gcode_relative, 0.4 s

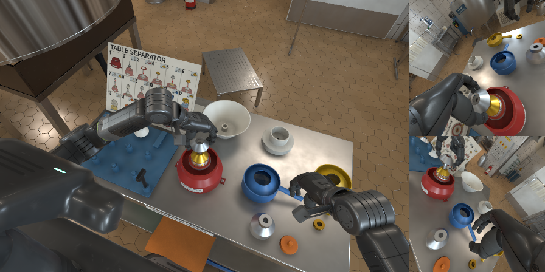R 398 -329 194, 1 0 -100, 86 50 1, 26, tips 15 26 124, 24 67 125, 7 67 125, -10 41 66, -21 40 59. L 471 -6 187, 0 1 -100, -71 70 1, 56, tips 15 -10 125, 24 -81 126, 6 -81 126, -10 -41 63, -22 -39 57. Base. Camera 62 -188 810, 56 23 -79, 39 -92 1

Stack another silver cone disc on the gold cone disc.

T1 G91 G1 X0.0 Y0.0 Z0.0 A0.0 B0.0 C0.0 S26.3
T2 G91 G1 X-0.7 Y0.0 Z-15.4 A0.3 B0.0 C0.0 S41.0
T2 M100 (thumb) -1.0 -0.1 0.0
T2 M100 (middle) 0.0 1.1 -0.8
